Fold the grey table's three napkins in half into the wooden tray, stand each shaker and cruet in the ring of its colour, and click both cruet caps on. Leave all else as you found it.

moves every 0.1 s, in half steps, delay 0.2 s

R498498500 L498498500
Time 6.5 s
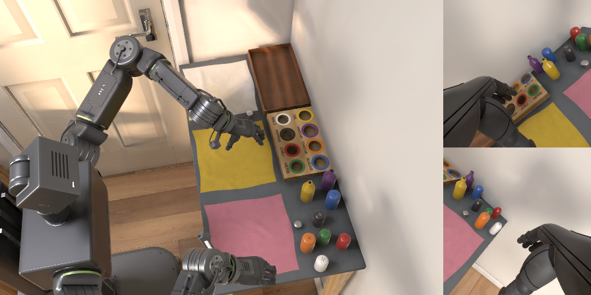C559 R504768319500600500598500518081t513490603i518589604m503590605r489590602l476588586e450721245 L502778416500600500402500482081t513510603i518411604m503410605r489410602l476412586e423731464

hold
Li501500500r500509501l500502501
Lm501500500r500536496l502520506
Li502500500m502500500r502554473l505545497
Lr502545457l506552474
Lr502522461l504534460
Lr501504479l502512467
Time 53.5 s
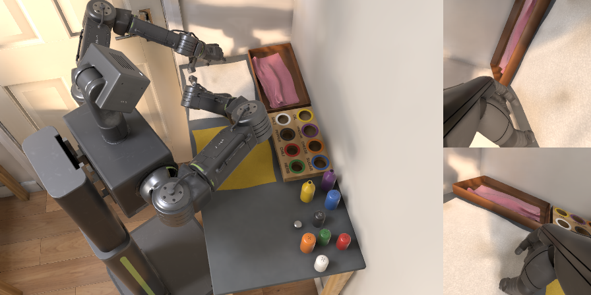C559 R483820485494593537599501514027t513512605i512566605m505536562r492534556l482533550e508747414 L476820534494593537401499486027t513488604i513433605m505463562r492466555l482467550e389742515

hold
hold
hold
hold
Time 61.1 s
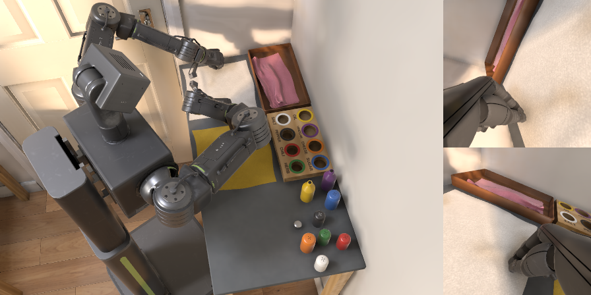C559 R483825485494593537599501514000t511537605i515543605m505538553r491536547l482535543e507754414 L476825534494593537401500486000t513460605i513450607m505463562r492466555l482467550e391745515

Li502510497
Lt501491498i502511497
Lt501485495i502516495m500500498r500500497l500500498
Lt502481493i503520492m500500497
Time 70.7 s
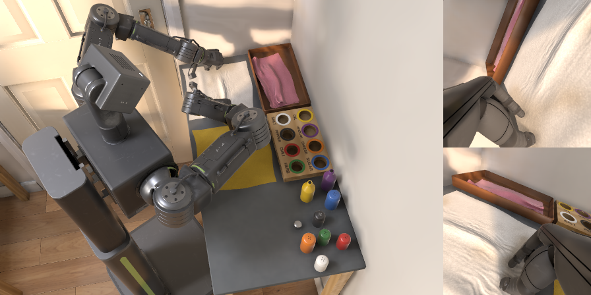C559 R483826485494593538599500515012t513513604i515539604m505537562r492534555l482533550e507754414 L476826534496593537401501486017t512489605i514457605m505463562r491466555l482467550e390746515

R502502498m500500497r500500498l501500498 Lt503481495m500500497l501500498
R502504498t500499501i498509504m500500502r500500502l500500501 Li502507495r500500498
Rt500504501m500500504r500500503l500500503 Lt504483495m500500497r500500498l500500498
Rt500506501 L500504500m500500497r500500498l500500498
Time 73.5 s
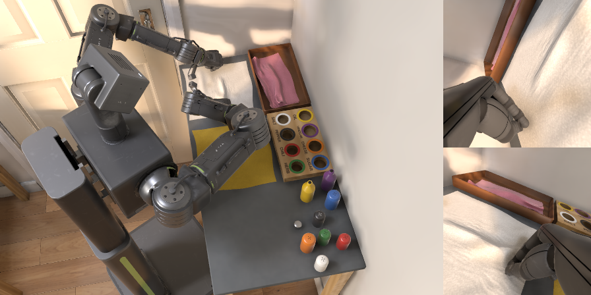C559 R483825485494592538599500514000t513531606i515537603m505538553r491535548l482534543e507754414 L475827534495593537401500486000t507467601i517474598m506462552r492464547l482465543e391747515

Rr500501499l500501499
Lt506491497i501503498
hold
Rr500501500
hold
hold
hold
hold
hold
hold
hold
hold
hold
hold
hold
hold
Lt506493498
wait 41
R502502498498502500500t502527489i504482490 L500500498t506495498i500501499m500500501
R502498498t501516494i501493497m500499502r500500501l500500501 L500496498t505502501i498491504m500501503r500501501l500500501
R502494498496500500500t500493499i499516502m500498506r500499503l501499503e496488506 L500492498t504516504i496471509m500501505r500501505l500501503
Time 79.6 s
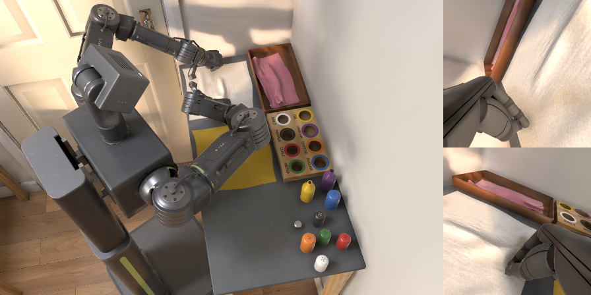C559 R483825485494592538599500514000t513531606i515537603m505538553r492536547l482535542e507754414 L475827534495593537401500486000t508464600i517475597m506462552r492464547l482465543e391747515

R502490498494500500500t500481499i497531502m500499506r500497506l501498506e491482511 L500488496t502527504i495459508m500502507r500503506l501502506
R498488500490500499500t500477499i498530501m500500505r500498507l500498504e487476515 L500486496t505527504i496463507m500501507r500501507
R496488500486500499500i499521500m500500502l500499502e485476515 L500488498i498470503m500500503
R496490502480500498500m500500504l500500501e478474518 L502488498i499481499m500500502
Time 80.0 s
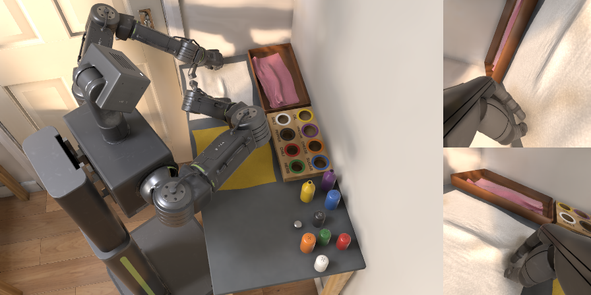C559 R483825485494593535599501514012t513522605i513556606m505536558r492534551l482534546e507753414 L476826534495593537401500486010t510480604i514451604m506464558r492467552l482467547e390746515

R496492502474500496500l500500501e466470527 L502488498i500492500m500499502l500500501
R496494500470500496500i500501500r500500501e459470531 L500490496i500498500
R494496500468500493500l500500501e453474532 L500490496i500502500
R496500500468500493500l500500501e449478532 Li500502500
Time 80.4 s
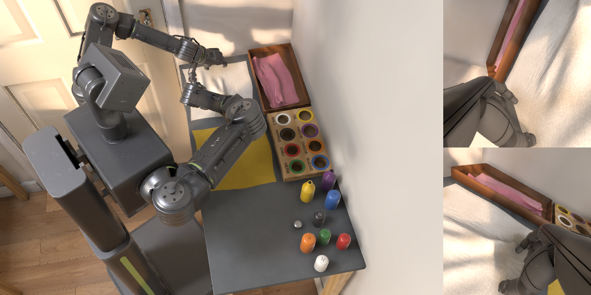C559 R482824485496597524599501514032t512509604i513570606m505536562r492534555l482533548e504749417 L476824534495593537401500486034t513492604i512427605m506464562r492466555l482467549e390745515

R498504502468500493500e447486530 L500492496500502502500
R500508500474500496500l501500501
R502506498480500498500e469496516
L500496498500500502500
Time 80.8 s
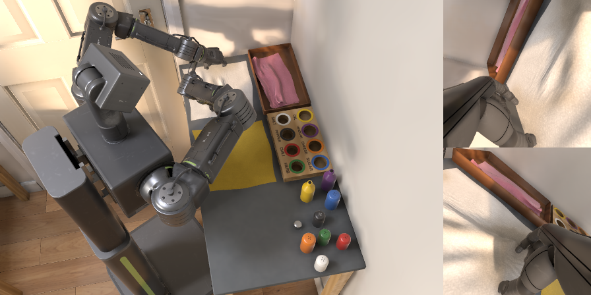C559 R482824485499600507599500513032t512508604i513570606m505536562r492534556l482533549e496744422 L476823534495593537401500486033t513492604i513429605m506463563r492466555l482467550e390745515

hold
R500500498
hold
hold
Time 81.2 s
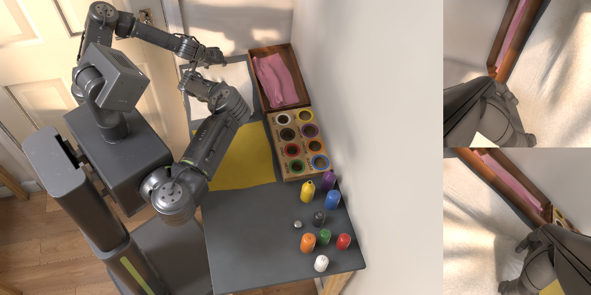C559 R483825485499600500599501513032t512508604i513570606m505536562r492534556l482533550e493744424 L476823534494593537401499487033t513492604i513429605m506463563r492466555l482467550e390744515

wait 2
R500498496
R500500494
R500502496
R500504496
R500504498
R500504496
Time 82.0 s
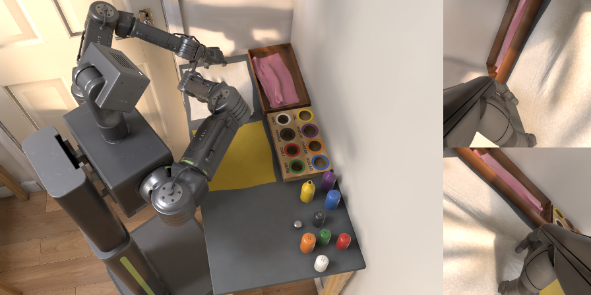C559 R482825485499600500599501514032t512508604i513570606m505536562r492534556l482533550e493744424 L476823534494593537401499487033t513492604i513429605m506463563r492466555l482467550e390744515

Ri500501500
hold
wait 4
Le508492503
L500500496e516480503
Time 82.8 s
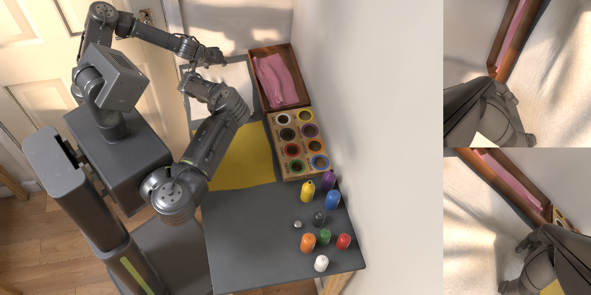C559 R483825484500600500599500514032t512508604i513570605m505536562r492534556l482533550e492744424 L476823534494593537401499487033t513492604i513429605m506463563r492466555l482467550e390744515

Re500504500 Le526464502
Le532454501
Ri499502499 L500498498e536450499
Le536452497
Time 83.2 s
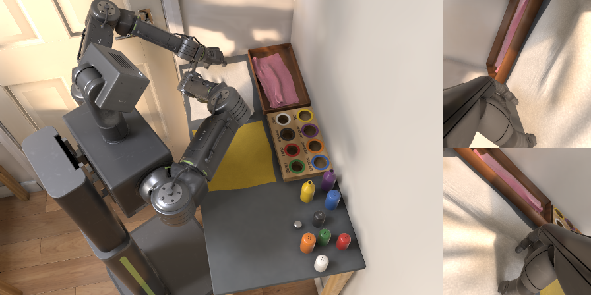C559 R483825484500600500599500514032t512508604i513570605m505536562r492534556l482533550e493744424 L476823534494593537401499487033t513492604i513429605m506463563r492466555l482467550e392741515

R500502498
Ri500502500 Le518480497
hold
L498498498
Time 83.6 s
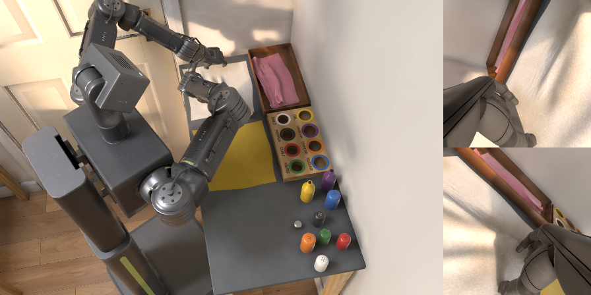C559 R483826485499600500599501514033t512508604i512571605m505536562r492534556l482533550e493744424 L476823534494593537401499487033t513492604i513429605m506463563r492466555l482467550e397734515

Ri500502501
hold
Rt501499500
L500498498496498500500
R500502496500500500500 L500498498492498497500
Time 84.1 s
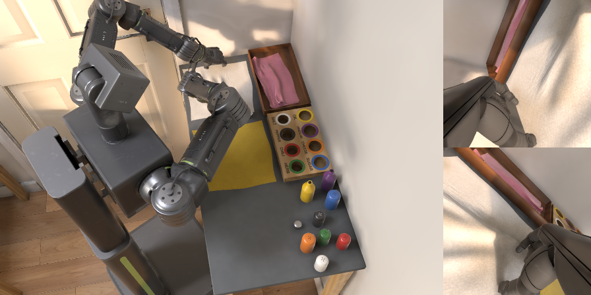C559 R482825485500600500599500514033t512508604i512571605m505536562r492534556l482533550e493744424 L476823534494593537401499487033t513492604i513429605m506463563r492466555l482467550e398733515

L500496498484496497500e494500500
Ri501502500 L498496496480496494500e486506501
R500502498t499500500 L498496498474494494500e486506501
L498498498474494494500e490508501
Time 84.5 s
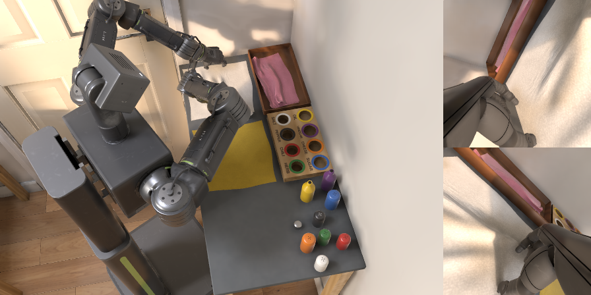C559 R482825484500600500599500514033t513508604i512570606m505536562r492534556l482533550e492744424 L476823534494595532401499485033t513492604i513429605m506463563r492466555l482467550e398733515

Ri500502500 L500502498472494494500e498502500
L500506498472494494500e502504500
L500508500476494494500
L500506500480494494500e506502500
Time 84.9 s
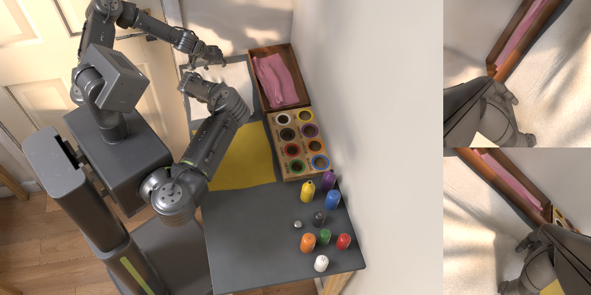C559 R482826484500600500599500513033t513508604i513571605m505536562r492534556l482533550e492744424 L476823533497598517402500482033t513492604i513429605m506463563r492466555l482467550e396734515

hold
hold
L500500498498500500500
hold
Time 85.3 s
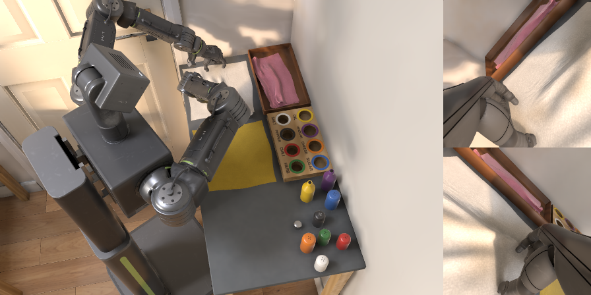C559 R483826484500600500599500513033t512508604i512570605m505536562r492534556l482533550e492744424 L476824533499600507402501479033t513492604i513429605m506463563r492466555l482467550e396734515

hold
hold
Rt500501500
R502502496
L500502496
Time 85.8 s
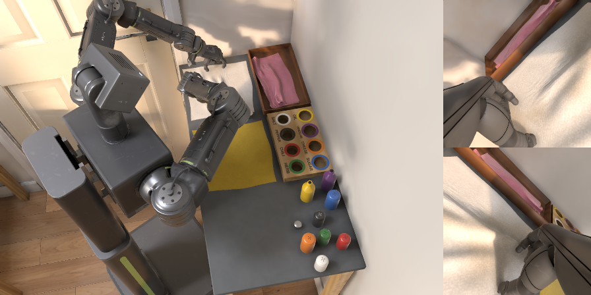C559 R483826484500600500599500513033t512508604i512570605m505536562r492534556l482533550e492744424 L476824533499600507402500479033t513492604i513429605m506463563r492466555l482467550e397734515

L500504496
hold
R500504498 L498504496
L498506498
Ri500503500 L498506498
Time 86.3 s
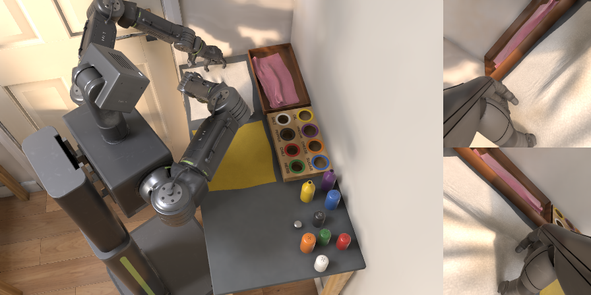C559 R483825484500600500599500514033t513508604i513570605m505536562r492534556l482533550e493744424 L476825533499600507402500479033t513492604i513429605m506463563r492466555l482467550e397734515

R500502498 L500506498
hold
L500506498
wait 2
R502500498
R502498498
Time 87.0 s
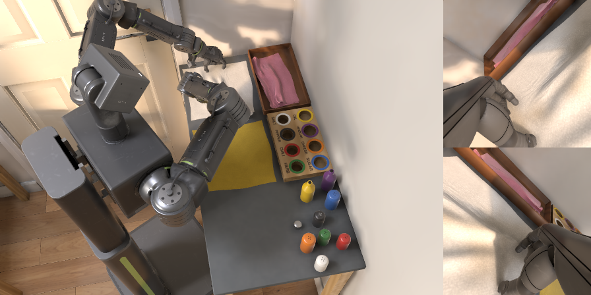C559 R483826484500600500599500514033t513508604i513571605m505536562r492534556l482533550e492744424 L476826533499600507402500479034t512493604i512430605m506463563r492466555l482467550e397735515

hold
R504496500
R506496500502498498500 L498504498
R508498501502496498500i499500500e508504495 Lt501498500
Ri500499500e508506495
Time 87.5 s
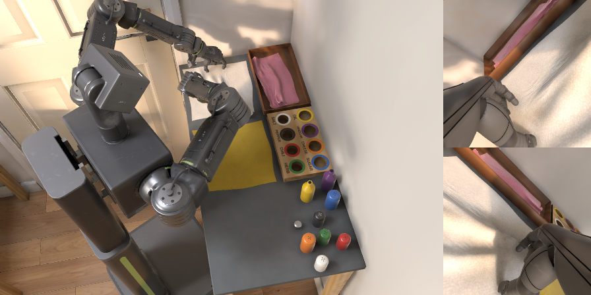C559 R483825484500600500599500514034t513508604i513572605m505536562r492534556l482533550e493744424 L476826533499600507402500479034t512493604i512430605m506463563r492466555l482467550e397735515

R504502498i500498500
hold
R502502498 Li501499501
hold
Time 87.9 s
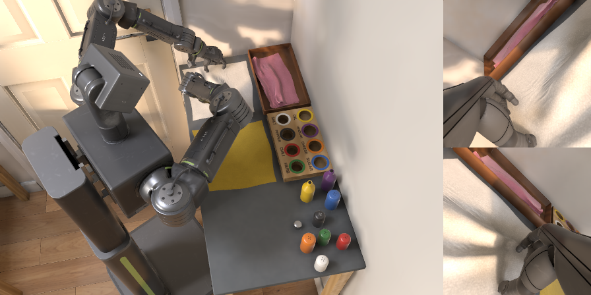C559 R484825485501600501599499515033t513508604i513571605m505536562r492534556l482533550e494745423 L476826533499600507402500479034t513493604i512430605m506463563r492466555l482467550e397735515

hold
Lt500498501
hold
Li500498500
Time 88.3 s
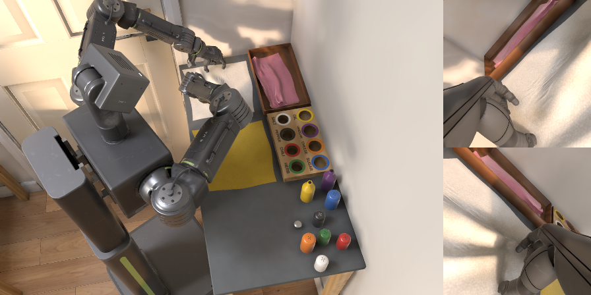C559 R484825485501600501599499515033t513508604i513571605m505536562r492534556l482533550e494745423 L476825533500600507402501479033t513492604i513430606m506463563r492466555l482467550e397735515

R500502498t500499500 Lt500496500i500501500
R500504498 Lt500490499i500507499m500500498r500500499l500500499
L500504498t501484498i501514498m500500497r500500497l500500498
Lt501481497i501517498
Li501512498m500500497l501500498
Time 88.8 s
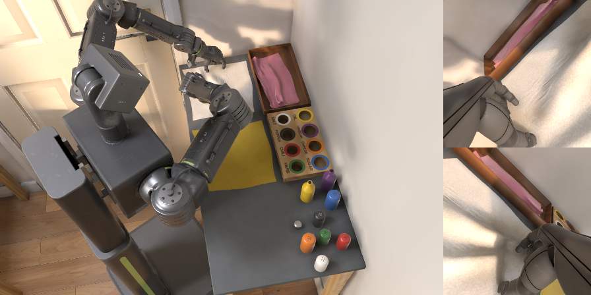C559 R484826485501600501599499515033t513508604i513571605m505536562r492534556l482533550e494745423 L476825533499600507402500479031t512491605i513431606m506463562r492466555l482467549e397735515

Lt501488498m500500497r500500498l501499498
R500506498t500500501 Lt500510501i499487501m500501503r500500502l500500502
Lt500517501i499483502m500501503r500500502l500500501
Lt500520501m499500504l500501502
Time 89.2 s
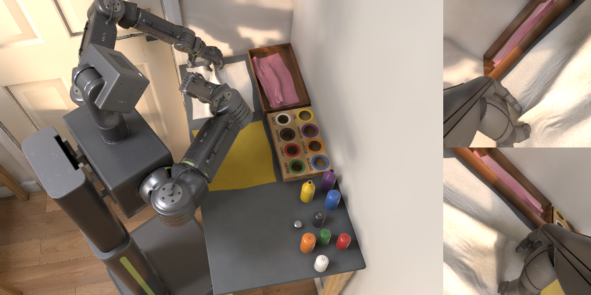C559 R484826485500600501599499515033t512508604i513571605m505536562r492534556l482533550e494745423 L476826533499600507402500479011t513478603i514446603m506463558r492466552l483467547e397735515

R498506498 Lt500518500i499490500r500500502l500500502
Rt500502500i500496500 Lt500512499i499491500
Rt501507499i501491499m500500498r500500498l500500499 Lt500504500i499490500
Rt501512499i501486499m500500497l500500498 Lt500495500i500491500
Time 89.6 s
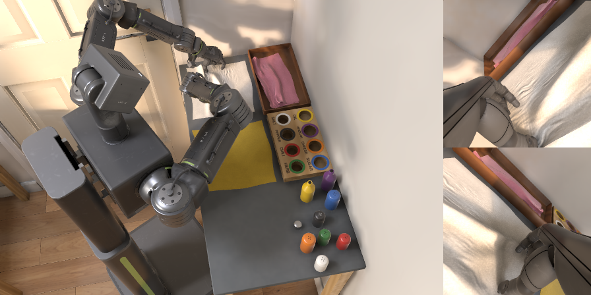C559 R484825485500600501599500515033t512508605i513570605m505536562r492534556l482533550e494745423 L476826533499600507402501480036t513497604i513434605m505463562r492466555l482467550e397735515

Rt501512499r500500497 Lt500492501i500491500
Rt501511499m500500497l500500498 Li500492500
Rt501509499i500498500m500500497r500500498l500500498 Lt500494500
Rt501515498i500495499r500500498 Lt500494500
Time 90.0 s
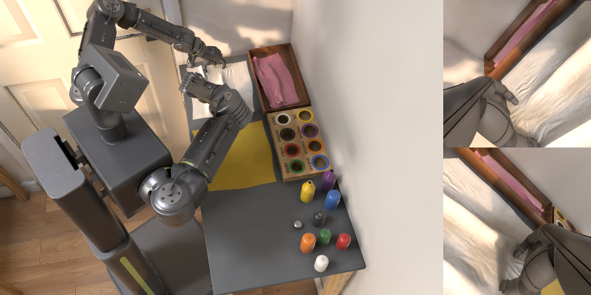C559 R483826485500600501599500515024t512510605i513558605m505536560r492534553l482533548e494745423 L475826533499600507402501479038t513497604i513428605m505463562r492466555l482467550e397735515

R504504498t502519497i501491497m500500497r500500498l501501498 Lt500493500i500502500
Rt502519497i501490497r500500498 Lt500493500
Rt502517497i501492498m500500497r500500498l500501498 L500504498t501493500i500503500
Rt501512498r500500498l500500498 Lt501492500i500504500
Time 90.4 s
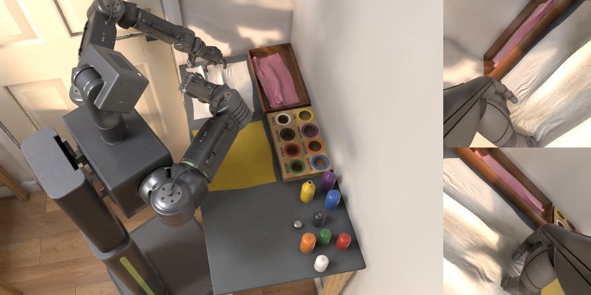C559 R484826485500600501599500515013t512518604i514551603m506536556r492534551l482534546e494745423 L476826533499600507402500479038t512495604i512425605m505463562r492466555l482467550e397735515

R500498498500500500500t499496502i498508504m500500507r500500505l500499505 L500498498
Rt499497503i498506504 Lt501492500i500505500
Rt499498502i499504503 Lt502492500i501504500
Rt500502501i500499501
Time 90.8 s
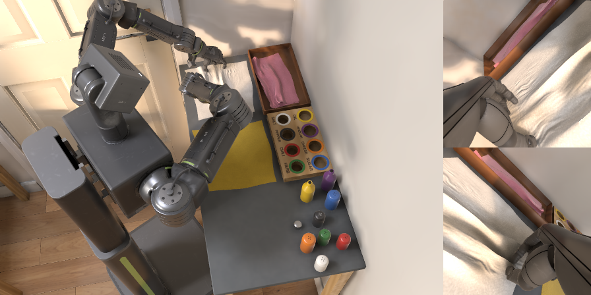C559 R484826485500600501599500515002t513528603i514549604m506536558r492533552l482533546e494746423 L476826533499600507402500479034t512492604i512428605m505463562r492466555l482467550e397735515

Rt500504501i500497501
Ri500496500 Lt501498500i500499500
Rt500501500i500498500 Lt500499500i499500500
Rt499493499i499509499 Lt500502500i500498500
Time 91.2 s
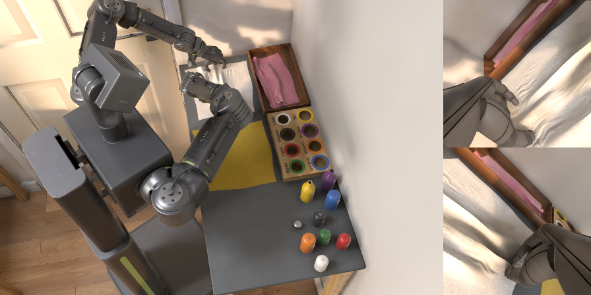C559 R484825485500600501599500515002t513528605i513548606m506536562r492534555l482533550e494745423 L476825533499600507402500479028t513487604i513430605m505463562r492466555l482467550e397735515

R500500496t499485499i499516500 L500498496t500504500
R500498496t499483499i499515500 L498496496t500505500e494510502
R500496496t500484499i500513500 L498494496e490512501
R502496498t500493499i500509499 Lt500503500e488514501
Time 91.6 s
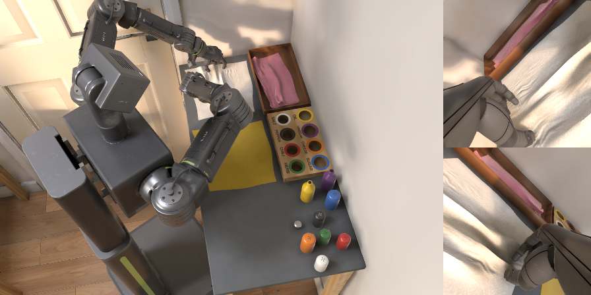C559 R484825485500600501599500515011t513522604i513555605m506537562r492534555l482533550e494745423 L476825533499600506402500479030t513489604i513429605m505463562r492466555l482467550e397735515

R504496498t500501500i500502500 L496496496
R508496499500500502500t500505501i500498500 Le492508499
R510498499 L498498496498500500500e492508499
R510498499 Le496514502
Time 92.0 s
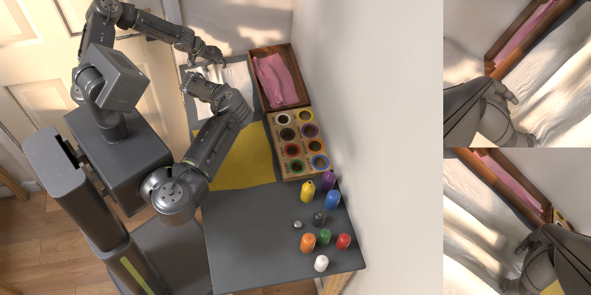C559 R484825485500600501599500515026t512513604i513565605m506536562r492534555l482533550e494745423 L476825533499600506402500480034t513492604i513429605m505463562r492466555l482467550e395736515

R508498501e506510494 L498498498
R506498498e506510494
R504502498500500502500t500504500i500496500 Le494510500
Rt501509499i501492499m500500498r500500498l500500498 L498500496
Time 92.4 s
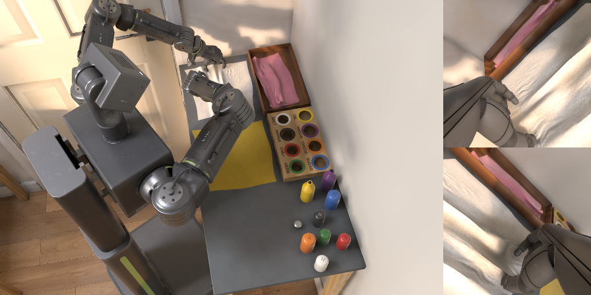C559 R486825485499600501599501515021t513516604i513562605m506536562r492534555l482533550e495745423 L476825533499600505402500479034t513493604i513429605m505463562r492466555l482467550e393738515

R500504498t501511498i501489498m500500497e498506500 L498502496e496516500
Ri500493499r500500497 Le494510500
Rt500503500i500498500m500500497l500500498
Rt499491502i499509502m500500502r500500502l500500501
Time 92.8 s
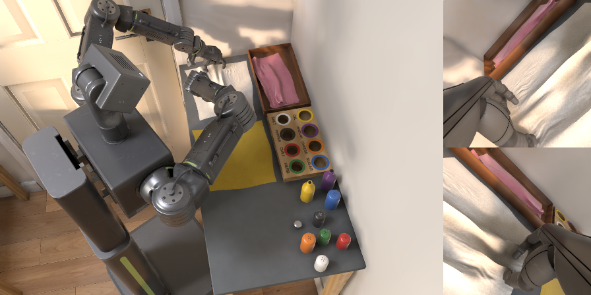C559 R486825485498600500599502515008t513525603i514554604m506537560r492534553l482533548e496747422 L475825533499600505402500480034t513493604i513429605m505463562r492466555l482467550e392740515

R500498496m500500502r500500502
Ri499510501m500501503
Rt500495500i499509501m500500502r500500501l500500501
Ri499508501r500500501l500500501
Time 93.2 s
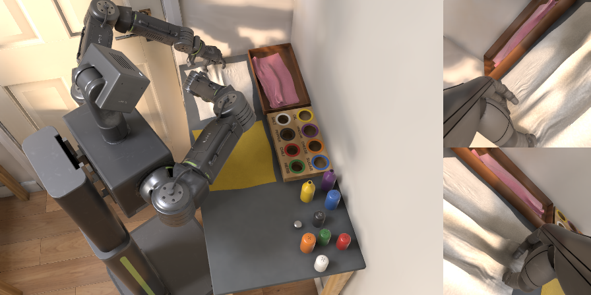C559 R486825485498600500599502515015t513519605i513558605m506536561r492534554l482533549e496747422 L475825533499600505402500479034t513493604i513429605m505463562r492466555l482467550e391740515

Rt500499500
Ri499506500 L500500496
R500502498i499506500 L500502496
R500504498 L500504498
R500504498 L500506498
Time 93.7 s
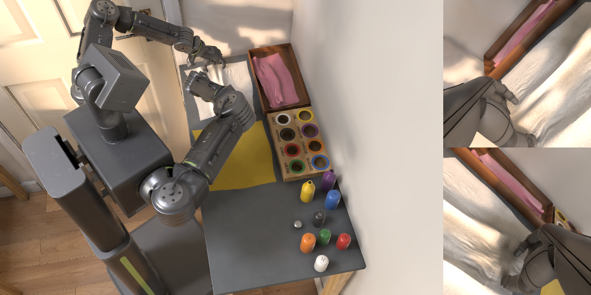C559 R486825485498600500599502515021t513516605i513562605m506536562r492534555l482533550e496746422 L475825533499600505402500479034t513493604i513429605m505463562r492466555l482467550e392740515

L498508498
Lt499500500i499500500
R502506498i500504501 L498506498
hold
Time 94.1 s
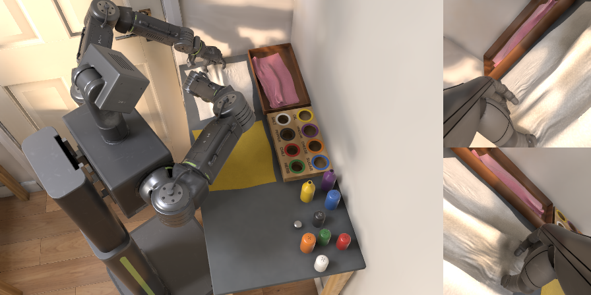C559 R486825485499600501599501515021t513517605i512563605m506536562r492534555l482533550e496747422 L475826533499600506402500479034t513493604i513429605m505463562r492466555l482467550e392741515

Ri500503501
hold
Li500499501
Ri500504500 Lt500501501
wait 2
Ri500503500 Lt500499500
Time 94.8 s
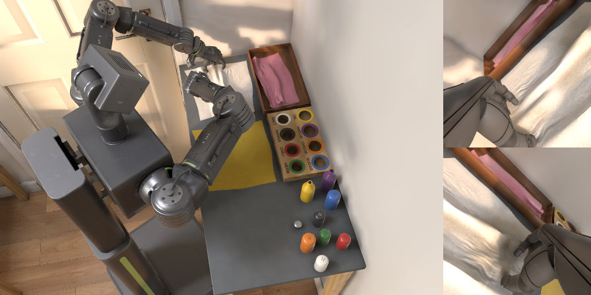C559 R486825485499600501599501515021t513516605i513563605m506536562r492534555l482533550e496747422 L475825533499600506402501480034t512493605i512429606m505463562r492466555l482467550e392741515

Lt501493500i501504500m501500499r500500499l500500499
Rt500502499 Lt501488499i501510499m501500497r500500497l500500498
Rt500506500i500497501 Lt501484498i501514498
Ri500496501 L500506498m500500497l501500498
R500504498i500496500 Lt501482497i501514498m500500497r500500498l501500498
Rt500505500i500494500 Lt501482497i501510498r500500498
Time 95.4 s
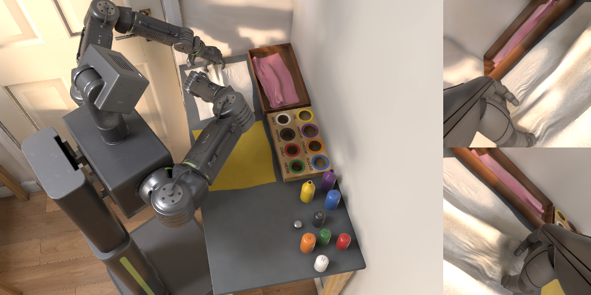C559 R486825485499600501599501515019t513518604i512563605m506536562r492534555l482533550e496747422 L475825533499600506402500479029t512490605i513433605m506463560r492466553l482467549e392741515

Rt500505500i500493500 Lt502482497i501508498m500500497r500500498l500500498
Lt502484497i501507499r500500498l500500498
Rt500505499i501491499 Lt502487497m500500497r500500498
Rt500505500i501490499 L500502498t501489498i500504499r500500498l500500498
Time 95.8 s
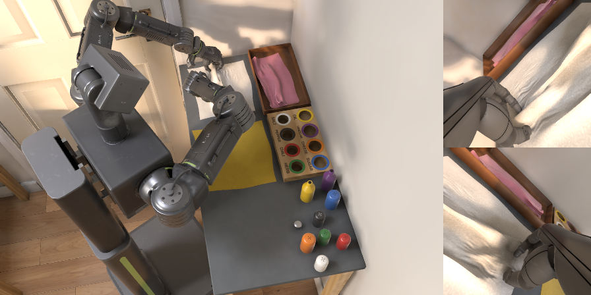C559 R486825485499600501599501515012t513524605i512561606m506536562r492534555l482533550e496747422 L475826533498600505402500479010t512478603i514448603m506463557r492466551l483467547e392741515

Rt500505500i501495499 Lt501492499i500504499m500500498
L498502498t500495499i500504499m500499498r499499498l500499498
Rt500505500 L498504498t500495499i500505499
Rt499505500 Lt501494499i501506499
